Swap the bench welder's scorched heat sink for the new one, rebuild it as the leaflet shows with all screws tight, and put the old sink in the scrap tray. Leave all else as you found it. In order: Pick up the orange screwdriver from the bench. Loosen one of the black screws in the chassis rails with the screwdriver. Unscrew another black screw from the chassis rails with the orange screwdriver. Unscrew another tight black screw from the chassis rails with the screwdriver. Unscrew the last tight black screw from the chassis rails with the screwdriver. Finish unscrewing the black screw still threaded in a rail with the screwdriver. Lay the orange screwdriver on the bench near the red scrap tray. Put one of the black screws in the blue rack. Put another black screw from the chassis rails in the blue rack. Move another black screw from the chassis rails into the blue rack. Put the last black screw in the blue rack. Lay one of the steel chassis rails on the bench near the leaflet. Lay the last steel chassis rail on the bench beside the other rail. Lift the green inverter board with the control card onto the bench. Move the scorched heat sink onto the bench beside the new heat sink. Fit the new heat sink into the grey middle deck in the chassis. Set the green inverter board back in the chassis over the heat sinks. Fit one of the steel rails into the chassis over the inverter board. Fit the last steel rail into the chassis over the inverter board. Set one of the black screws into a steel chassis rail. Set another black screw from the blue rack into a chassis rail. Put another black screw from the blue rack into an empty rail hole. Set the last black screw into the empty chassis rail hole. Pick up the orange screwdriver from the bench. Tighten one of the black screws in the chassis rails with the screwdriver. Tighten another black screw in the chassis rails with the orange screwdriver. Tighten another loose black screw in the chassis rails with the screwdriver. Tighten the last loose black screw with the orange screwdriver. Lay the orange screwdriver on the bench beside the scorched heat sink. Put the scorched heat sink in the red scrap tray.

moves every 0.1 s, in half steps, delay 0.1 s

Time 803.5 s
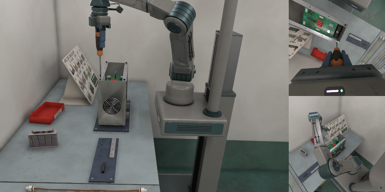C522 R455559536502600502566500425031e535519505

R497500500500410500500
R497500500500410500500
R499498502500410500500
R499498502500410500500
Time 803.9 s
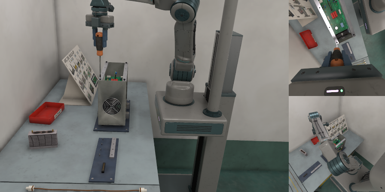C522 R455559536500600503599500484031e540510517

R500500500500408500500
R498500499498408499500
R498498499498410499500
R497498500500410500500
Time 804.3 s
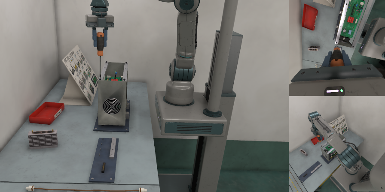C522 R455559536499600502581500558031e542503531

R500500500500410500500
R498500499500410500500
R498498499500410500500
R500498497499410502500
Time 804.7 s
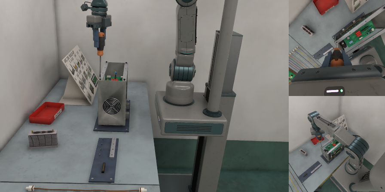C522 R454559536498600501534500594031e542498543

R501498498500408500500
R500500500500408500500
R501500498500410500500
R501498498500410500500
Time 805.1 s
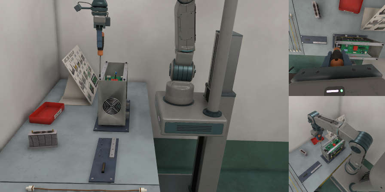C522 R455559536498600499466500594031e541497551

R501498498500410500500
R501498498500410500500e495498516
R500500500500408500500
R502500501500408500500
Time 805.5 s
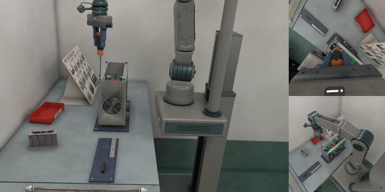C522 R455559536499600498414500551031e541496554

R500500500500408500500
R500500500500410500500
R502500501500410500500e497500510
R503498500500414500500
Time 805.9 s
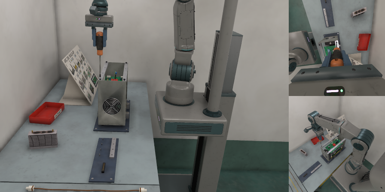C522 R455559536500600498401500485031e540496555

R502498501500446500500
hold
hold
hold
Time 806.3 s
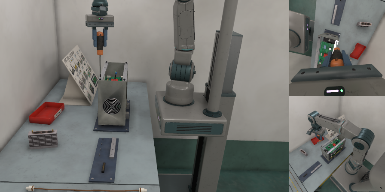C522 R455559536501600498407500462031e540496556

R500498500500500500500
hold
R500500500
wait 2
R500504500
R499508502
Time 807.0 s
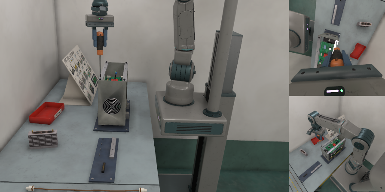C522 R455559536501600498407500462031e540496556

R500508500
R502508501
R500508500
R500508500500502500500
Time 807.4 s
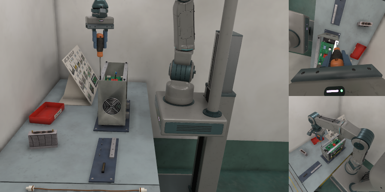C522 R455561536501600498407500462031e540496556

R500504500500514500500
R500504500500530500500
R499504502500536500500
R499504502501534498500e497500500
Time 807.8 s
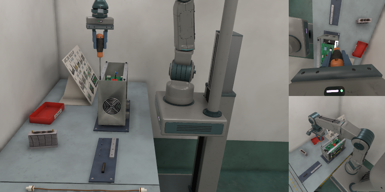C522 R455561536500600497402500479031e541496555

R499504502501522498500
R499504502500510500500
hold
hold
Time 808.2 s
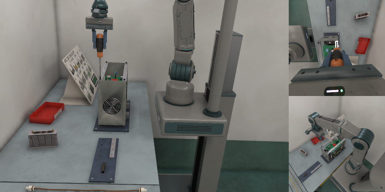C522 R455561536500600498401500489031e540496556

R499504502500538500500
R500504503500572500500
R502504501500554500500
R500504500501520498500
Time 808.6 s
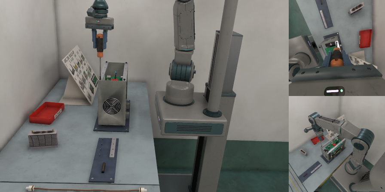C522 R455561536499600497402500521031e541496555

hold
hold
R500504503500540500500
R500504503500572500500
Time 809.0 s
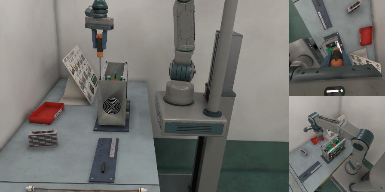C522 R455561536499600498406500534031e541496554

R499504502500554500500
hold
hold
hold
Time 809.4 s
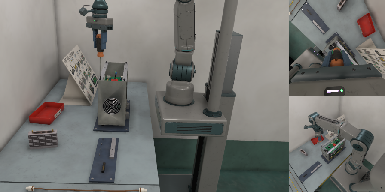C522 R455561536499600498416500554031e541497553

R499504502503540500500e500500500
R499504502501572498500
R499504504500556500500
hold
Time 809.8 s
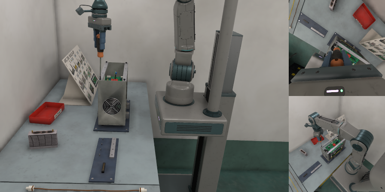C522 R455561536498600498440500580031e541497553

hold
R499504502
R499504502503508500500
R499504502503540500500
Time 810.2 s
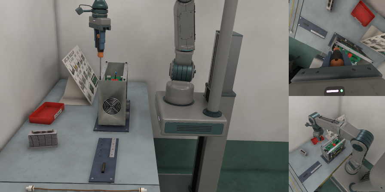C522 R455561536498600498442500581031e541497553

R499504502500568500500
R499504502502552501500
R499504502502522501500
R499504502
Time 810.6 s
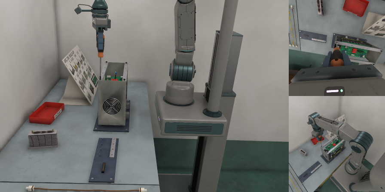C522 R455561536498600499471500596031e541497550

hold
R499504502500508500500
R499504502501540498500e500502493
R499504502501568498500
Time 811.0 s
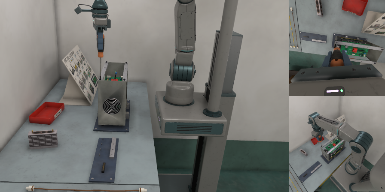C522 R455561536498600499483500598031e541497550

R499504502502552501500
R499504502502522501500
hold
hold
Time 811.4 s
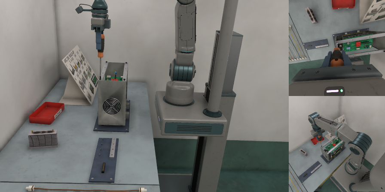C522 R455561536498600500505500600031e541498547

R500504503502540501500
R500504503502572501500
R499504502502556501500
hold
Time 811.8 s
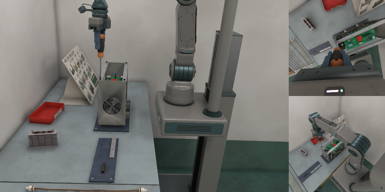C522 R455561536498600500538500593031e542499543

R499504502
hold
R499504502502508501500
R499504502501532498500
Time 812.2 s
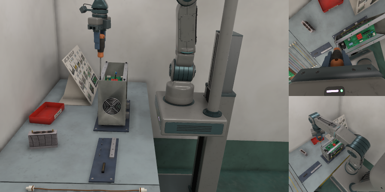C522 R455561536498600500540500591031e542499542

R499504502501552498500
R500504500502540501500
hold
hold
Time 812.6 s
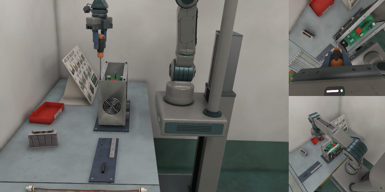C522 R455561536498600501561500579031e543500537

hold
R499504502501532498500e499506482
R499504502502556501500
R500504500502542501500
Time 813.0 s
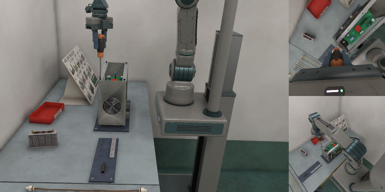C522 R455561536499600501576500565031e542501534

R500504500502518501500
hold
hold
R500504503500532500500
